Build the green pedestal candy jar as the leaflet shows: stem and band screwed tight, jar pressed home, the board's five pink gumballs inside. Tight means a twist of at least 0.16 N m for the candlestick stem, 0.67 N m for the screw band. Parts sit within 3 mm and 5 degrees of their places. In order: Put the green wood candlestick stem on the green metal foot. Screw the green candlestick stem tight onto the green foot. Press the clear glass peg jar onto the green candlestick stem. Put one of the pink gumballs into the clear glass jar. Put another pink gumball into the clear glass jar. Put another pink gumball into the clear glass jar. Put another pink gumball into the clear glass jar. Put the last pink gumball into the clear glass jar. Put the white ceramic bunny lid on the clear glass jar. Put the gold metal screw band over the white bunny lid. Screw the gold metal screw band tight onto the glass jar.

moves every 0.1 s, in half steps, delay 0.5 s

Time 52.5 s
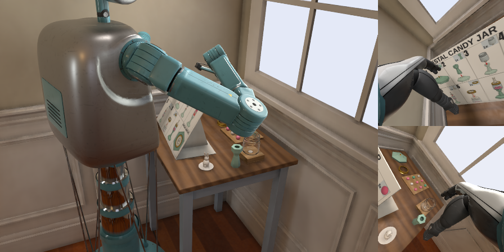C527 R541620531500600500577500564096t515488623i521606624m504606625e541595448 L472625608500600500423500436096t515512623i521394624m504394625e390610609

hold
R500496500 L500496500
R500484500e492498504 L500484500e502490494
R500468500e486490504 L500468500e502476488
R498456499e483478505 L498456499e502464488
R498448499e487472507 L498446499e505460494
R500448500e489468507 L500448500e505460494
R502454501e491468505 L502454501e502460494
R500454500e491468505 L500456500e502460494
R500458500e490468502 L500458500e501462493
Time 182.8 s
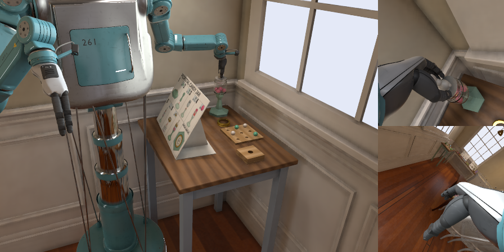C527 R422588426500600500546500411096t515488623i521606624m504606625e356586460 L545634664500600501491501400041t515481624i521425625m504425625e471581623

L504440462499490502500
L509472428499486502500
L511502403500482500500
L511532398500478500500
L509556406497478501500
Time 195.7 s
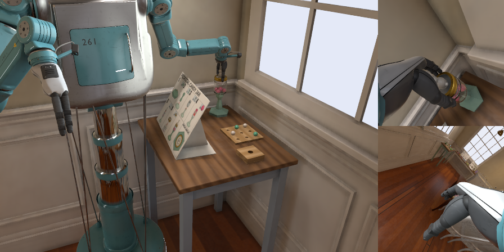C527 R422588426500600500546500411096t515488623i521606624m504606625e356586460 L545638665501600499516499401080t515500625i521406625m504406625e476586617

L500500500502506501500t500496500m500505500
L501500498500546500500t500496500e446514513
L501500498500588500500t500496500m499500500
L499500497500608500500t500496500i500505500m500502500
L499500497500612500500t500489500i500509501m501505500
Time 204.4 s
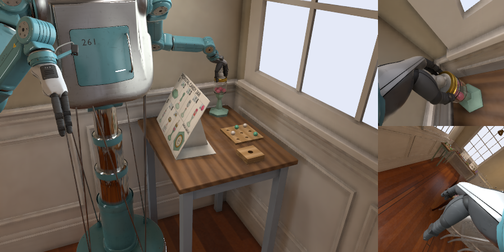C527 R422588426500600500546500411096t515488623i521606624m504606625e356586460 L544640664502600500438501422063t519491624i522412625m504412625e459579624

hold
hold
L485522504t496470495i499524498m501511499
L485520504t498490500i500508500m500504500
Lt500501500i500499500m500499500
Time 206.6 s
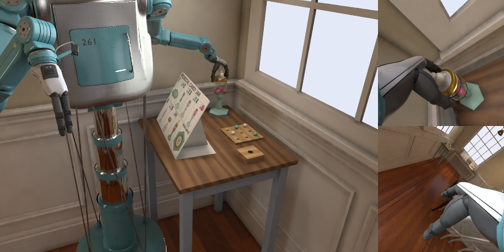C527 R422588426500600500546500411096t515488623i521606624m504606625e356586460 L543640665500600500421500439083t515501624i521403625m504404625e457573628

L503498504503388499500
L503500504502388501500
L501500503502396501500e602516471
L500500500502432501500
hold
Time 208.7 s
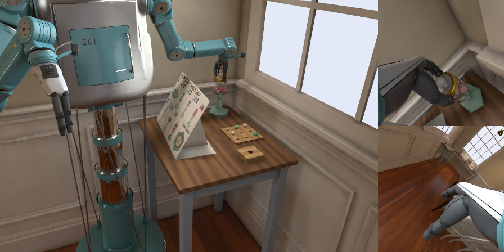C527 R422588426500600500546500411096t515488623i521606624m504606625e356586460 L545639665499600500530500405066t515494624i521413625m504413625e484588614

hold
hold
hold
L500504500500502500500
L500510500500506500500
L500514500500508500500
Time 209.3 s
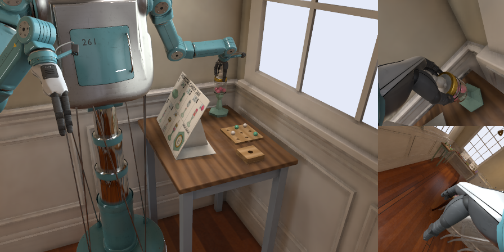C527 R422588426500600500546500411096t515488623i521606624m504606625e356586460 L545639664500600500530500405064t515491625i521413625m504413625e484588614

L500518500500510500500
L500518500500518500500
L498520499499530502500
L498520499499538502500
L498520499497542501500
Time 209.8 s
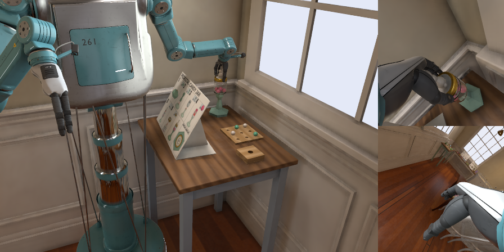C527 R422588426500600500546500411096t515488623i521606624m504606625e356586460 L545639664500600500529500404064t515492625i521413625m504413625e483588614

L500520500497538501500t495459490m502512498
L501520498499528502500
L504504502500498500500
hold
Lt492459491
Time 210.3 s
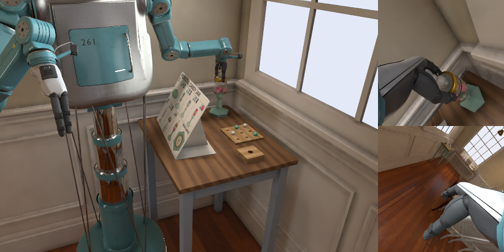C527 R421588426500600500546500411096t515488623i521606624m504606625e356586460 L544639664500600501510501400062t524492624i518413625m502416625e477588615

hold
hold
L503504499t497465494i501523498m502510499
Lt498485499i501510500m501504500
L503502499t499500500i500499500m500499500
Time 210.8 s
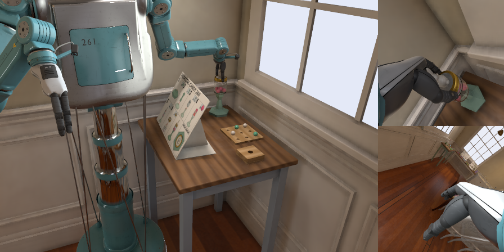C527 R422588426500600500546500411096t515488623i521606624m504606625e356586460 L544639665500600501501501400062t526491624i518413625m502416624e474588616

Lt499501500i500499500
L505502498497502501500t499501500i500498500m500498500
L508502497t499501500i500498500m500498500
L509500496t499504500i500496500m500496500
L509496496t495507500i501494500m501494500
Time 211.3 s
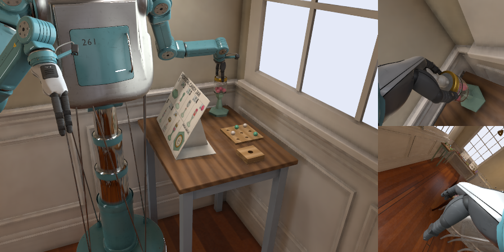C527 R422588426500600500546500411096t515488623i521606624m504606625e356586460 L544639665500600501500501400062t527492624i519413625m502416625e474587616

L505478498t492510500i502488500m502488500
L502454501t492510500i502491500m503484500
L499426502t494506500i502494500m502490500
L500408500t496502500i501501500m501499500
L503414495i501503500m500504500
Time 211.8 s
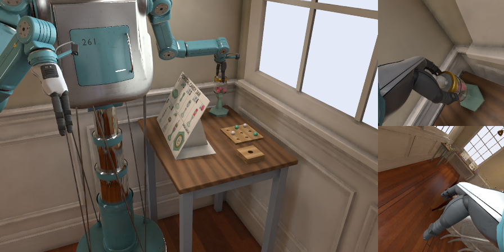C527 R422588426500600500546500411096t515488623i521606624m504606625e356586460 L545640665500600500499500400070t526495624i518409625m501412625e475587616

L508430484i500503500e507480517
L520456452e515494505
L529476421e525508490
L536492402500502500500
L540498399
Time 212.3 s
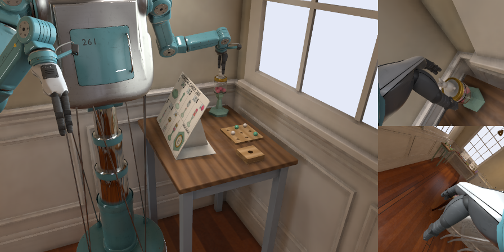C527 R422588426500600500546500411096t515488623i521606624m504606625e356586460 L545625665500600500499500400094t517506624i521398625m504397625e475584619

L536504406
L533504418
L523504437
L514502460e518502491
L507502481
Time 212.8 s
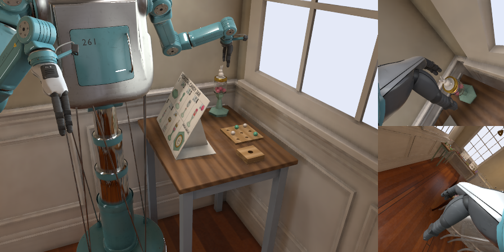C527 R422588426500600500546500411096t515488623i521606624m504606625e356586460 L551614649500600500498500400090t516506624i521401625m504400625e480584619

hold
hold
hold
hold
hold
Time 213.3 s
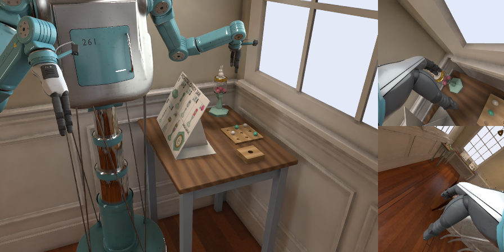C527 R422588426500600500546500411096t515488623i521606624m504606625e356586460 L558615631500600500498500400090t516506624i521401625m504400625e488588613

hold
hold
hold
hold
hold
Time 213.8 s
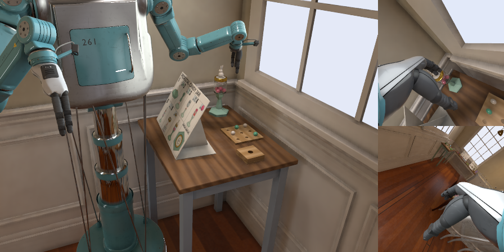C527 R422588426500600500546500411096t515488623i521606624m504606625e356586460 L559615629500600500498500400090t516506624i521401625m504400625e488587613

hold
hold
hold
hold
hold
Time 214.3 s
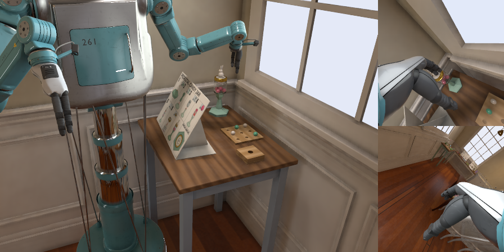C527 R422588426500600500546500411096t515488623i521606624m504606625e356586460 L559615629500600500498500400090t516506624i521401625m504400625e488587613

done
